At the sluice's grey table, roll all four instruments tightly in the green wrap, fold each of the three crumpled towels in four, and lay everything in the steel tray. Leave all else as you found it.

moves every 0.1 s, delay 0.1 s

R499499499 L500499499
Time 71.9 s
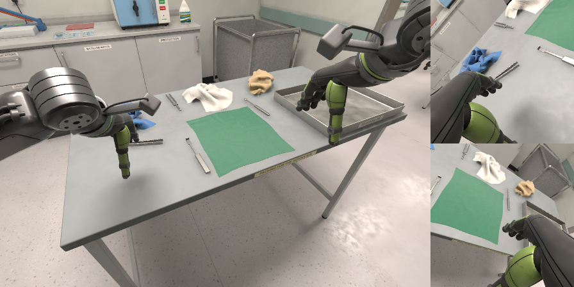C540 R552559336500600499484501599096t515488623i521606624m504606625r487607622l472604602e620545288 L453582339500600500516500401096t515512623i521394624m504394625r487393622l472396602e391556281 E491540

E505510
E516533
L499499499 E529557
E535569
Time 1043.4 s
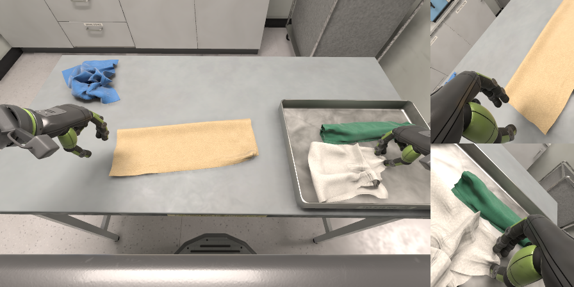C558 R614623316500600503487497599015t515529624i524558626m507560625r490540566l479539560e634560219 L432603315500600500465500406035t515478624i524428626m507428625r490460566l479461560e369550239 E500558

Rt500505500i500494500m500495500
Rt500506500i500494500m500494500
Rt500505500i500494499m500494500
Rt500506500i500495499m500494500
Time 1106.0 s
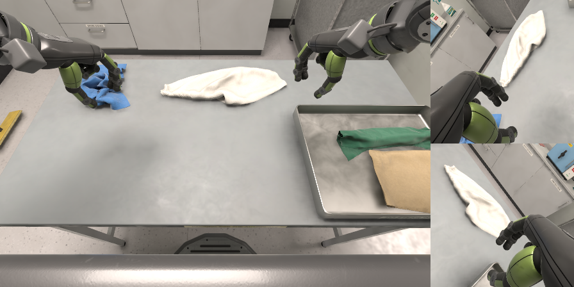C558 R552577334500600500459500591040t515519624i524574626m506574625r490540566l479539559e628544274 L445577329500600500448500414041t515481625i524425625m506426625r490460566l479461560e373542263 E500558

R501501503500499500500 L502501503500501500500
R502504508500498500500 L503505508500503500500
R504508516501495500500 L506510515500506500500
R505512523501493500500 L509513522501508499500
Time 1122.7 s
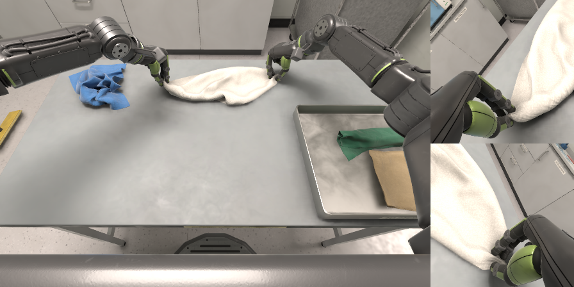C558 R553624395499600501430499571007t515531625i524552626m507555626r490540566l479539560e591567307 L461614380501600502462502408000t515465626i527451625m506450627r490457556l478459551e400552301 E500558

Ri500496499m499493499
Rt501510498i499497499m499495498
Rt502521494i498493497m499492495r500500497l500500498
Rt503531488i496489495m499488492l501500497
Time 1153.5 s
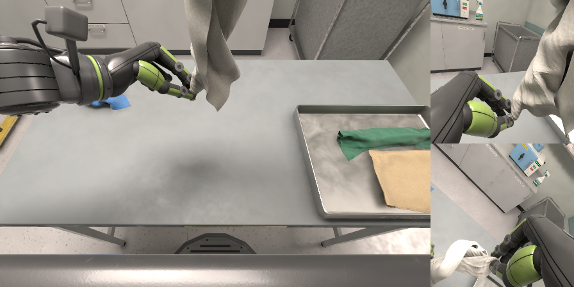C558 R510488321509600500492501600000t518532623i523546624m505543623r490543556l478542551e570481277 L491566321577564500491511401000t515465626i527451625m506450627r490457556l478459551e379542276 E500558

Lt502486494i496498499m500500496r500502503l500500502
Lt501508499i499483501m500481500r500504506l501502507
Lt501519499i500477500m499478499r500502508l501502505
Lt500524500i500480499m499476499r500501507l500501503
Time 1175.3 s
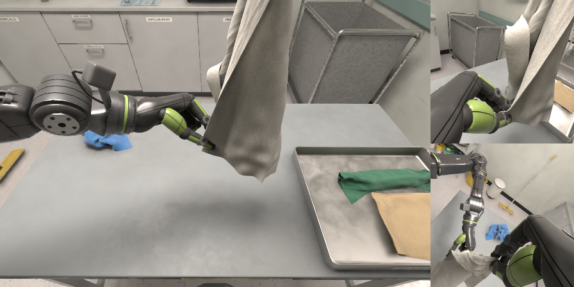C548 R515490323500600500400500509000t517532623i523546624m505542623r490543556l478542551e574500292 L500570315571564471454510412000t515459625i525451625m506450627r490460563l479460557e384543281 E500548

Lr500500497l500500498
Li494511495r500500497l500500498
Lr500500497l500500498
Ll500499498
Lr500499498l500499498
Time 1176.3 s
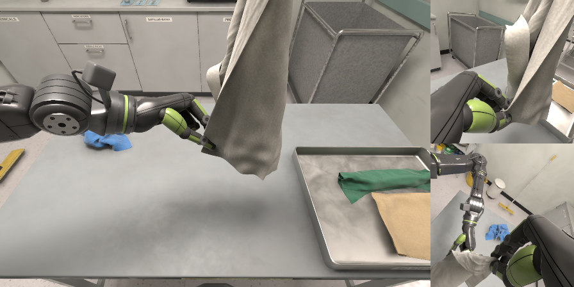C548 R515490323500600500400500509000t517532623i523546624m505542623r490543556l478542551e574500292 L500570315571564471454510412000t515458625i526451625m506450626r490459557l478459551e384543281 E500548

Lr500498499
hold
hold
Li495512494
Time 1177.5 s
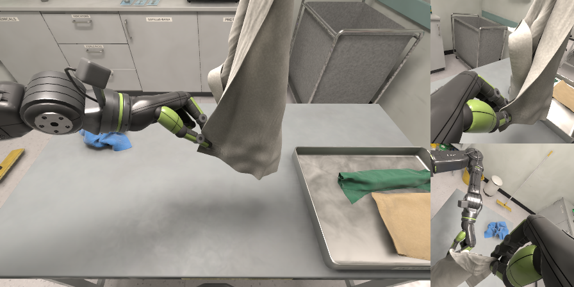C548 R516491323500600500401500516000t517532623i523546624m505542623r490543556l478542551e576500292 L498569315570567474456511411000t515458625i523449626m505451626r490457556l478458551e382541278 E500548

R507506496500515500500 L482489499503493506500
R508506497500516500500 L480489499503493507500
R508505497500516500500 L480488499504492507500
R508506496500516500500 L480488499504492507500
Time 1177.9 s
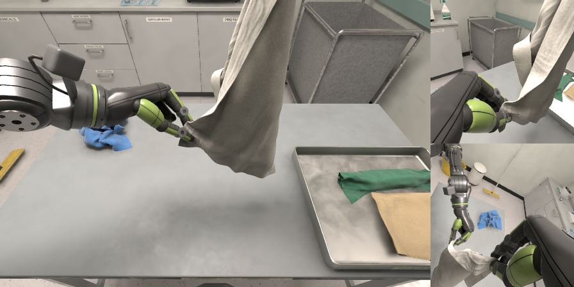C548 R519494322500600500407500537000t517532623i523546624m505542623r490543556l478542551e584502291 L489565315566573484465512407000t515458625i523449626m505451626r490457556l478458551e378539271 E500548

R508506496500517500500e516499490 L480488499503493507500
R508508496499516500500e516499489 L481487499503493507500
R509510496500516500500 L481487499503493508500
R510514496500516500500 L481486499501495510500
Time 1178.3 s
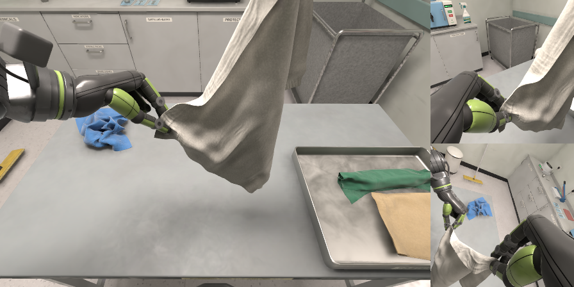C548 R522497321500600500419500558000t518532623i523546624m505542623r490543556l478542551e591502287 L480560316559580496475514404000t515458625i523449626m505451626r490457556l478458551e376538265 E500548

R510518495500516501500 L481485499500496511500
R511521495500517501500 L481484499499496512500t503470485m499515491
R512523495500517500500 L481483499499496513500
R511523494499516500500 L482483499499497513500e504485500
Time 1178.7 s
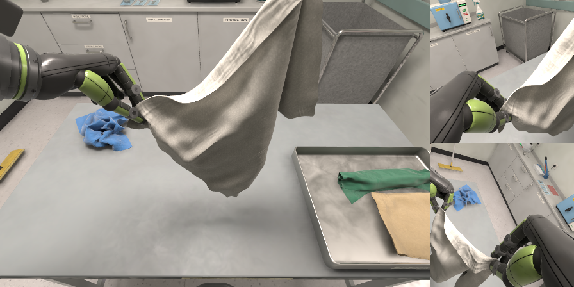C548 R526506320499600500436499577000t518532623i523546624m505542623r490543556l478542551e599505283 L471555316546589500480510402000t515458625i523449626m506452626r490457556l478458551e375535262 E500548

R511523494499516500500 L482484499499497513500e505484500
R510523495500515500500 L482485499499497512500e505486500
R509524495500515500500 L483486499499497512500
R507524495500513500500 L485488498499497511500
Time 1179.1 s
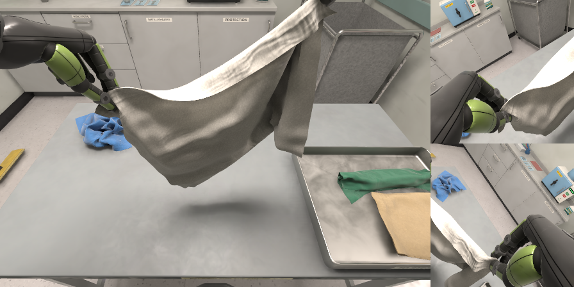C548 R531516318499600500456500590000t518532623i523546624m505542623r490543556l478542551e606508280 L462548316529596501484505401000t516458625i523449626m506452625r490457556l478458551e377528262 E500548

R505525495500511499500 L487491498499498510500
R503525495499510499500e506503496 L489494498500498508500
R501525495499509500500e505502497 L491495498500498508500
R501525495500509500500 L491495498500499508500
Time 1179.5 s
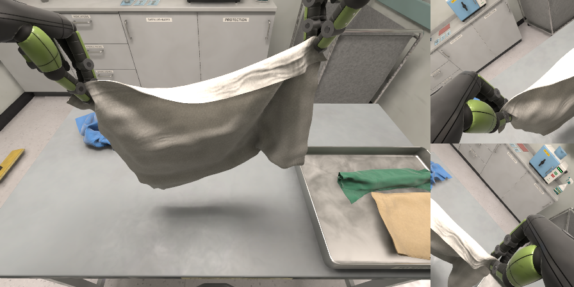C548 R533527316500600500473500596000t518532623i523546624m505542623r490543556l478542551e609510278 L455544315515599500487502401000t516458625i523449626m506453625r490457556l478458551e379525262 E500548

R501525495500508500500 L492496498500499507500
R501523496500507500500 L493497498500499506500
R501519497500506500500 L494497498500499506500
R500513497500505500500 L495497499500499505500
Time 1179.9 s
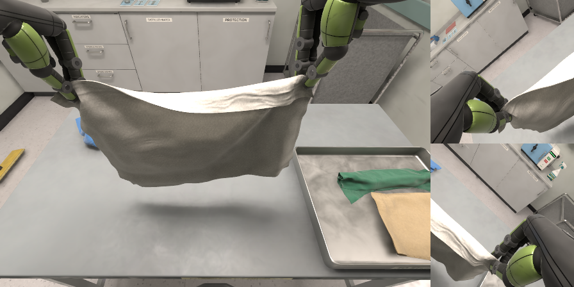C548 R533539314500600500485500599000t518532623i523546624m505542623r490543556l478542551e611512278 L451543315504600500489501401000t516458625i523449626m506453625r490457556l478458551e380523263 E500548

R500507498
R501503498500501500500 L499499499
R501500499
hold
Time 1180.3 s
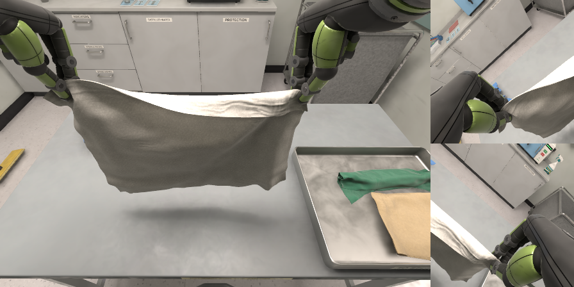C548 R533543313500600500490500599000t518532623i523546624m505542623r490543556l478542551e611512278 L449543315500600500489500401000t516458625i523449626m506453625r490457556l478458551e380522263 E500548

hold
hold
E500512
E500530
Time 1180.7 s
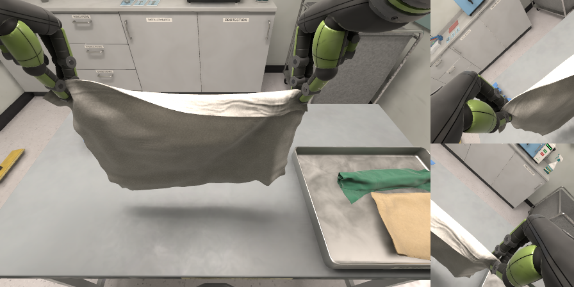C548 R533543313500600500490500599000t518532623i523546624m505542623r490543556l478542551e611512279 L449543315500600500489500401000t516458625i523449626m506453625r490457556l478458551e380522263 E500548

E500542
E500537
hold
hold
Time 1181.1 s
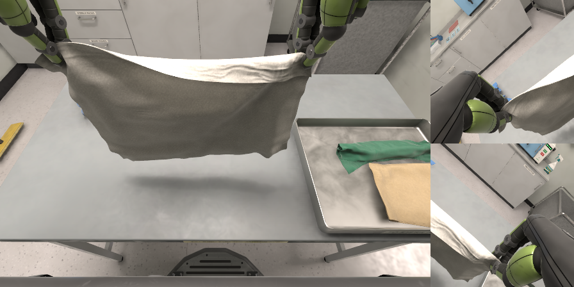C556 R533540315500600500490500599000t518532623i523546624m505542623r490543556l478542551e611510280 L449540317500600500489500401000t516458625i523449626m506453625r490457556l478458551e380519265 E500556

hold
hold
hold
hold
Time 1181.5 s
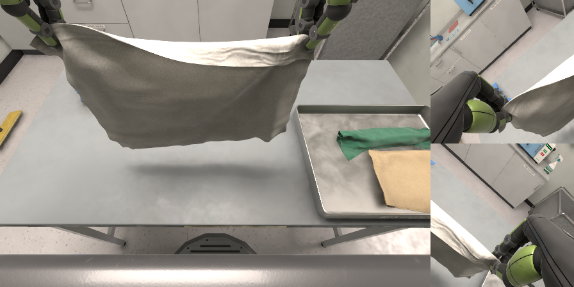C558 R533540316500600500490500599000t518532623i523546624m505542623r490543556l478542551e611509281 L449540317500600500489500401000t516458625i523449626m506453625r490457556l478458551e380519266 E500558

hold
hold
B495500500
B483502500
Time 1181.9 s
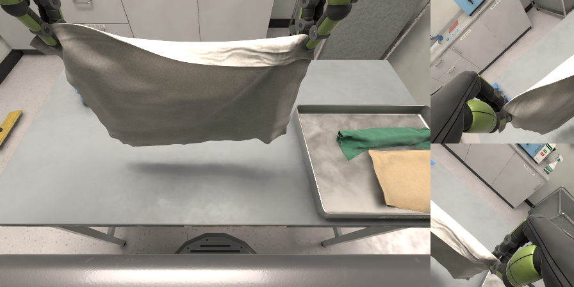C558 R533540316500600500490500599000t518532623i523546624m505542623r490543556l478542551e611509281 L449540317500600500489500401000t516458625i523449626m506453625r490457556l478458551e380519266 E500558

B469503500
B457504500
B449505500
B443506500
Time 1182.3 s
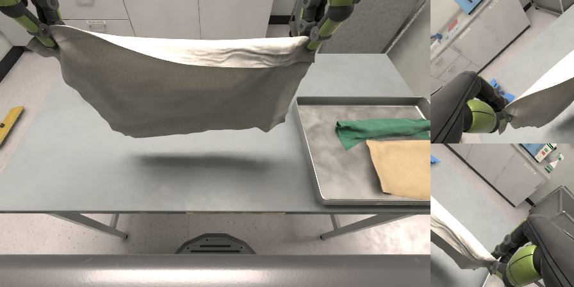C558 R533540314500600500490500599000t518532623i523546624m505542623r490543556l478542551e611509278 L449540316500600500489500401000t516458625i523449626m506453625r490457556l478458551e380519263 E500558

B442506500
R500501503 B445505500
B451505500
B461504500
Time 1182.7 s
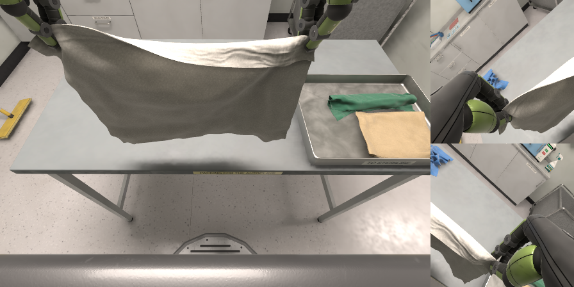C558 R533540316500600500490500599000t518532623i523546624m505542623r490543556l478542551e611509282 L449540317500600500489500401000t516458625i523449626m506453625r490457556l478458551e380519266 E500558

B473503500
B486501500
hold
hold
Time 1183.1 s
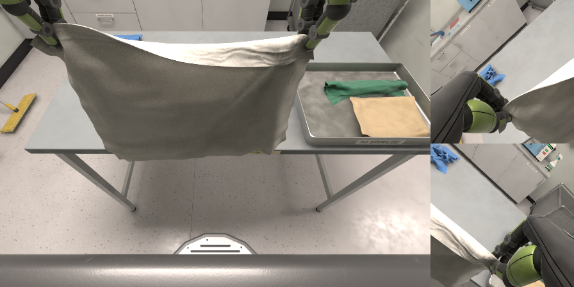C558 R533540316500600501490499599000t518532623i523546624m505542623r490543556l478542551e611509283 L449540318500600501489501401000t516458625i523449626m506453625r490457556l478458551e380519268 E500558

hold
hold
hold
hold
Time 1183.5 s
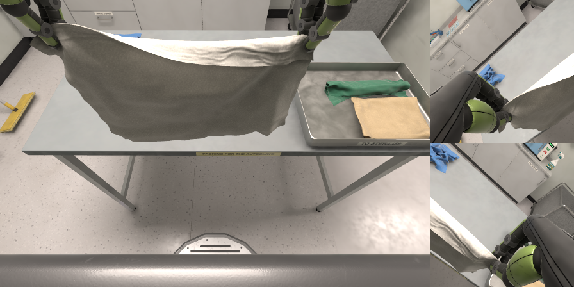C558 R533540316500600500490500599000t518532623i523546624m505542623r490543556l478542551e611509280 L449540317500600500489500401000t516458625i523449626m506453625r490457556l478458551e380519265 E500558

hold
hold
hold
R501503499 L501502499
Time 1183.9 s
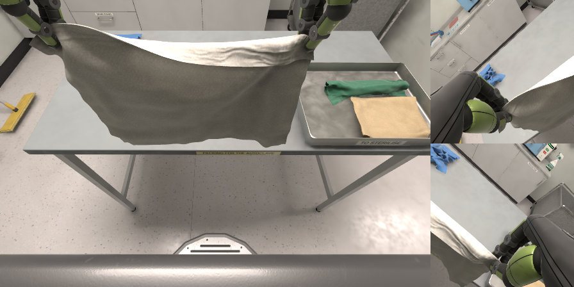C558 R533540316500600500490500599000t518532623i523546624m505542623r490543556l478542551e611509281 L449540317500600500489500401000t516458625i523449626m506453625r490457556l478458551e380519266 E500558

R501507498 L501507498
R502513497 L501513497
R503519497 L501519496
R504525497 L501525496
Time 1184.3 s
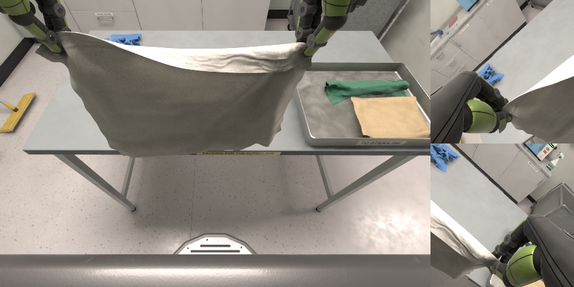C558 R534543315500600500490500599000t518532623i523546624m505542623r490543556l478542551e612510281 L449543317500600500489500401000t516458625i523449626m506453625r490457556l478458551e379520265 E500558

R504528497 L502529496
R503530497 L502530497
R503531497 L501530497
R502531498e503510503 L500530498
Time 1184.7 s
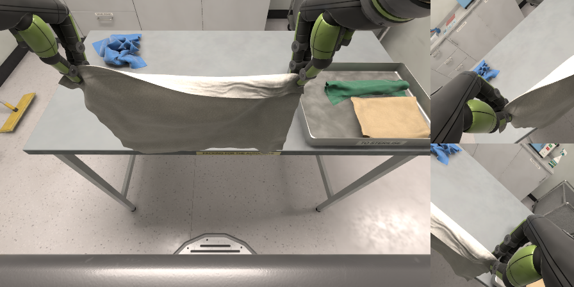C558 R535555314500600500490500599000t518532623i523546624m505542623r490543556l478542551e614516282 L450556315500600500489500401000t516458625i523449626m506453625r490457556l478458551e377526265 E500558

R501529498 L500529498
R501526499 L501526499
R501522499 L501522499
R500516499 L500516500
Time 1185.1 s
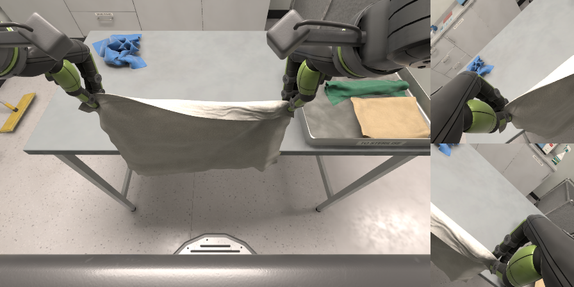C558 R535569314500600500490500599000t518532623i523546624m505542623r490543556l478542551e616521284 L450569315500600500489500401000t516458625i523449626m506453625r490457556l478458551e375531265 E500558

R500510499 L500509500
L500503499
hold
hold
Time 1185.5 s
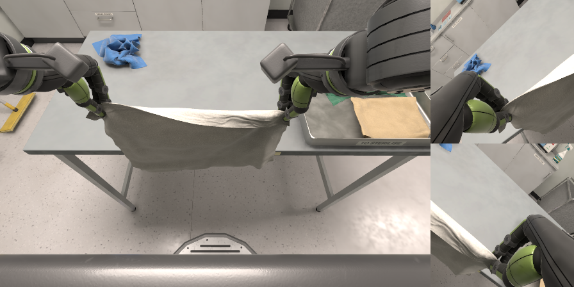C558 R535574314500600500490500599000t518532623i523546624m505542623r490543556l478542551e616523285 L450574315500600500489500401000t516458625i523449626m506453625r490457556l478458551e375533264 E500558

hold
hold
hold
hold
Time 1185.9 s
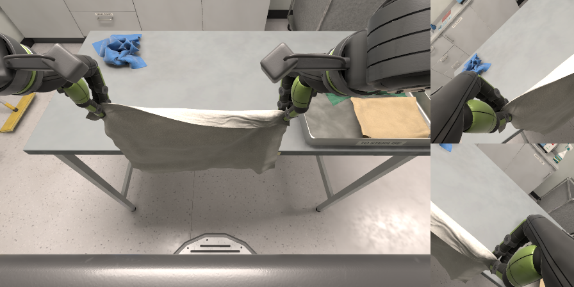C558 R535574314500600500490500599000t518532623i523546624m505542623r490543556l478542551e616523285 L450574315500600500489500401000t516458625i523449626m506453625r490457556l478458551e375533264 E500558

hold
hold
hold
hold
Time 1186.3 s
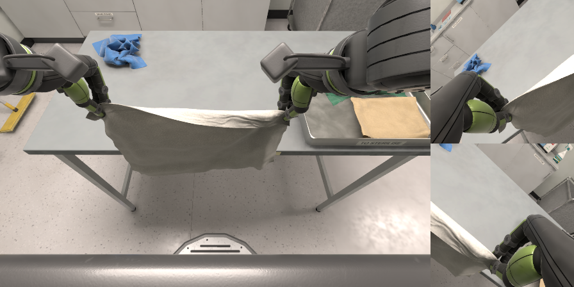C558 R535574314500600500490500599000t518532623i523546624m505542623r490543556l478542551e616523285 L450574315500600500489500401000t516458625i523449626m506453625r490457556l478458551e375533264 E500558

hold
hold
hold
hold
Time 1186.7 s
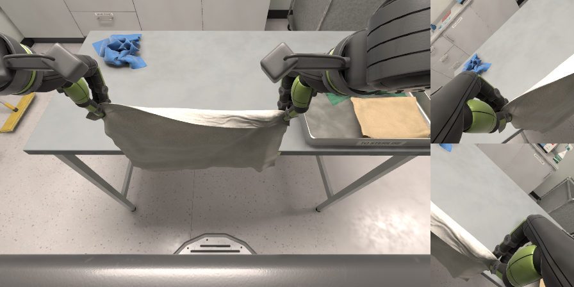C558 R535574314500600500490500599000t518532623i523546624m505542623r490543556l478542551e616523285 L450574315500600500489500401000t516458625i523449626m506453625r490457556l478458551e375533264 E500558

hold
hold
hold
hold
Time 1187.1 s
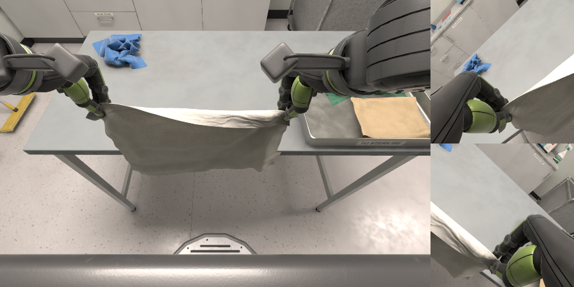C558 R535574314500600500490500599000t518532623i523546624m505542623r490543556l478542551e616523285 L450574315500600500489500401000t516458625i523449626m506453625r490457556l478458551e375533264 E500558

hold
hold
hold
hold
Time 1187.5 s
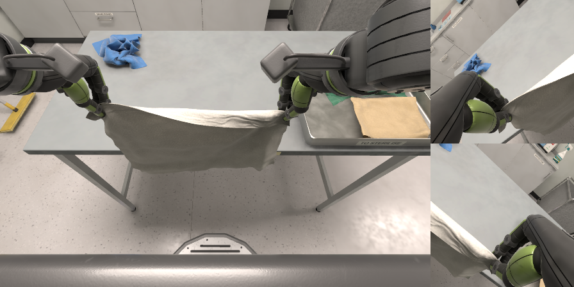C558 R535574314500600500490500599000t518532623i523546624m505542623r490543556l478542551e616523285 L450574315500600500489500401000t516458625i523449626m506453625r490457556l478458551e375533264 E500558

hold
hold
hold
hold
